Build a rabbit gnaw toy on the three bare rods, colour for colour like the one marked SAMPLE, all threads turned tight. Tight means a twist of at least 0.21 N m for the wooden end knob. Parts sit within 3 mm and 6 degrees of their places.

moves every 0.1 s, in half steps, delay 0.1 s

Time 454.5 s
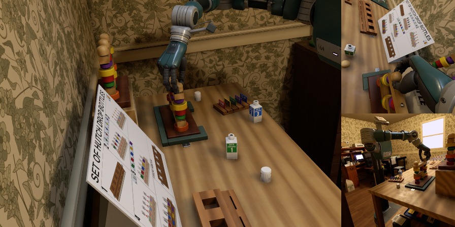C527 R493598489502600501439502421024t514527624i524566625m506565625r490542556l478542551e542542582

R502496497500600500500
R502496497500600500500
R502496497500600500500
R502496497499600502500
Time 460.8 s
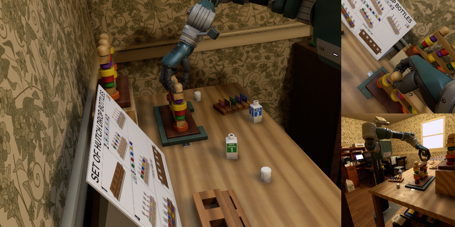C527 R493598489500600499410500456023t512529624i525566625m505566625r490542556l478542551e542536578

R503498500500510500500
R503498500500510500500
R503498500500510500500t510528489m501486495r500501499
R503498500500512500500
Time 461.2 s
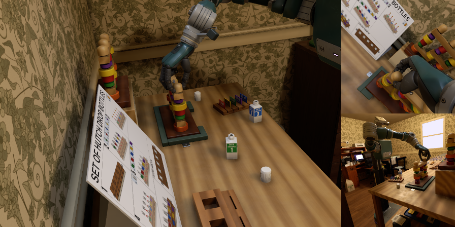C527 R493598489500600500408500462023t512529624i525566625m505566625r490542556l478542551e542535577

R503498500500512500500
R502498497500510500500
R502498497500510500500
R504498498500512500500
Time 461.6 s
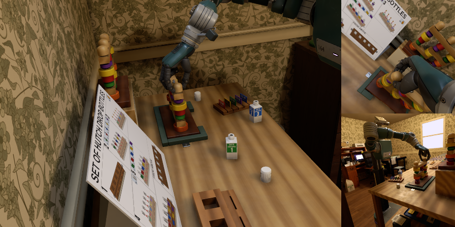C527 R493598489500600499405500469023t513529624i525567625m507567625r490543556l478542551e541535576

R504498498500518500500e498488486
R504498498500524500500
R504498498500528500500
R504498498500528500500t510527490
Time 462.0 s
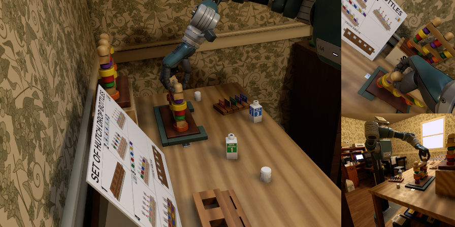C527 R493598489500600499402500482023t513529624i525567625m507567625r490543556l478542551e541533573

R503498500500522500500
R503498500501516498500
R503498500500500500500
hold
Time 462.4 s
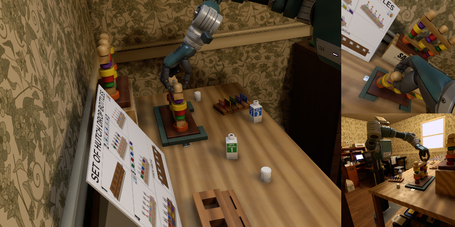C527 R493598489500600499400500494023t512529624i525567625m507567625r490543556l478542551e540533570

Rt512527489
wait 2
Rt510526491m499487495
R504500498t505513497i498493498m499494498
Rt500499500i500501500m501500500
Rm501501500
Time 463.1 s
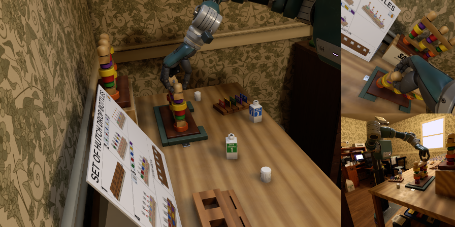C527 R493598489500600499400500491024t513528624i525567625m506567625r490543556l478542551e540533571

R504496498t501499500i500501500m500501500
R505482493t501498500i500501500m500502500
R506466485t501497500i500503500m500503500
R514462463t501489500i499509500m500509500r500499502l500500502
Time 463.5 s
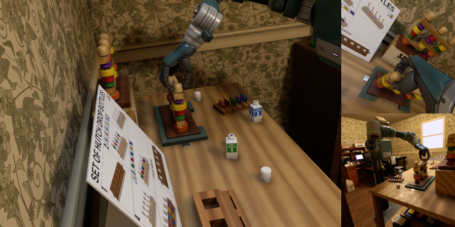C527 R493596489500600499400500492029t514526624i526570625m507570625r490543556l478542551e540533571

R525472441t501489500i499510500m500510500r500498506l501498505e493478451
R547500428502498501500i499506500m500507500r500499504l501497506
R570530430502494501500i499502500r500499507l500499503
R590560444500492500500l500500502
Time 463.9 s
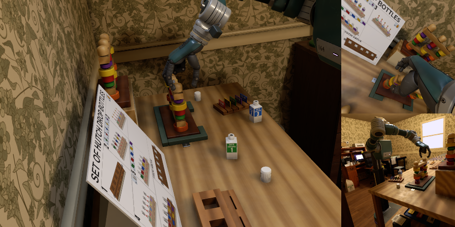C527 R499593477500600500400500491049t515515624i524579625m507580625r490541561l478540556e539529562

R598578460500492500500r500499504l500500502
R601590469r500500502e484532454
R596596473500496500500e485538445
R584596476l501500501
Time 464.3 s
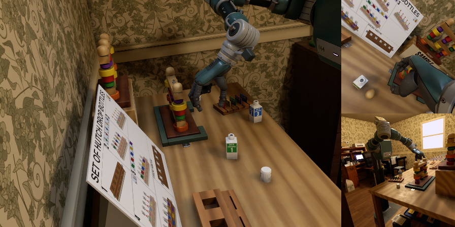C527 R519609469499600499401499487050t515514624i524579625m507580625r490540566l478540558e535534553

R568592480
R545574485
R526552491l500499501
R510526497
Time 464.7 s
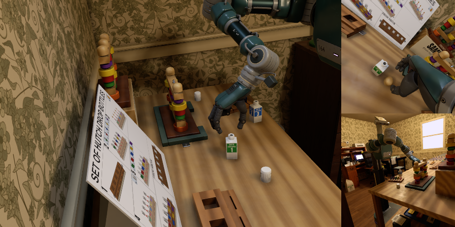C527 R530626465500600499401500486050t515514624i524579625m507580625r490540566l479540559e533544543

hold
hold
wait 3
R501500498
hold
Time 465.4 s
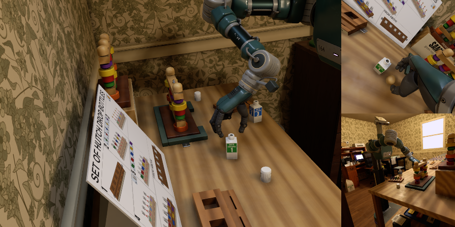C527 R531628465500600499401500486050t515514624i524579625m507580625r490540566l478539560e532546542

R501500498
R501500498
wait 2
R504520501t500505500i500495500m499495500e499506494
R506540502
R504546501i500495500m500495500
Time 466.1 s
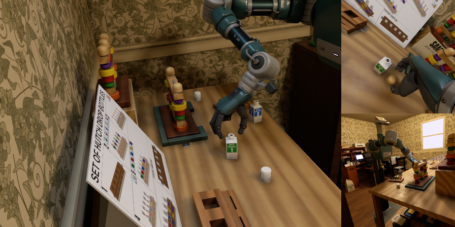C527 R531631465500600500401500486046t515516624i524577625m506577625r490540566l478539560e532547541

R503538500t500504500i500495500m500495500e497540500
R501524498i500496500m500495500e498542506
R503516500502500501500t500503500i500496500m500495500e498532506
Rt500503500i500496500m500495500e499518504
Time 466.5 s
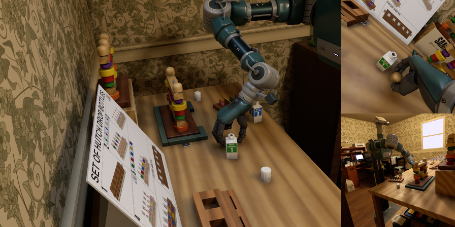C527 R531638465500600499401500486035t515521624i524571625m506571625r490540566l478539560e532554541

Rt500503500i500496500m500495500
Rt500503500i500496500m500495500
Rt500503500i500496500m500495500
Rt500499500i500495500m500497500
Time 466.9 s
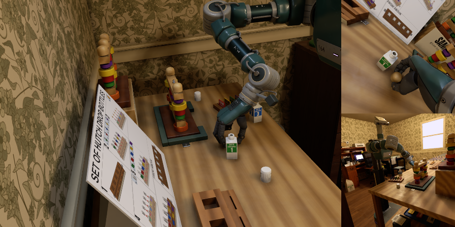C527 R531638465499600500401499486028t515523624i524566625m506565626r490540566l478539560e532556541

Rt500502500i500499500m500499499
Rt501508499i499499499m500497498r500500498l501501499
R503488500500498500500t501513498i499498499m500496498r500500497l501500497
R502474501500492500500t501512497i499496498m500495498l501500497
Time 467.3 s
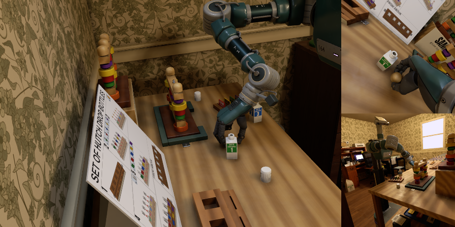C527 R531638466499600500401500486026t515524624i524566625m506564625r490540565l479539559e532556541

R498454506500482500500t501512497i499494498m500494498r500500497l501500497
R494440515500470500500m500493498r500500497e504448557
R488428531500454500500i499494499l500500498e513434585
R481424543500440500500r500500497l500500498e524430611
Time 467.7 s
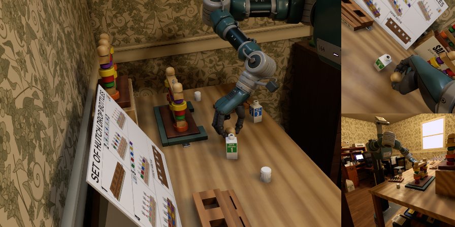C527 R530628468500600500405500470025t515525624i524565625m507564625r490540561l479539555e532550548

R474426553503428500500
R471430558503420500500t500511498r500501497l500501498
R471442551500428500500e551440601
R475454539498440499500e544446566
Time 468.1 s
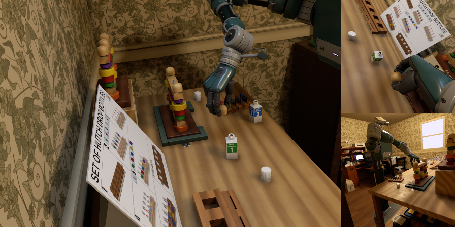C527 R525614479500600501431500428025t515524624i524565625m507564625r490541558l479540553e539536571

R478462531500448500500t500512497m499494498r500501498l500501498e536458543
R476466530500452500500e526490543
R475468531500452500500e515528548
R475468531500450500500r499502499l500501500e505562545
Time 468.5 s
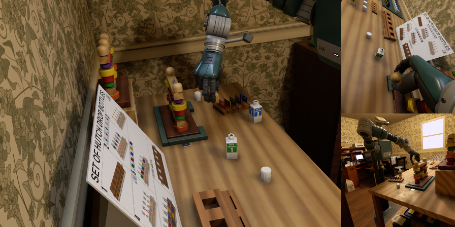C527 R520606486500600500461500408025t515524624i523565625m506564625r490542556l478541551e547528582

R476470530500450500500e499576536
R469466532503442500500e492584521
R456458540503428500500e482576497
R442452547500416500500e474550471
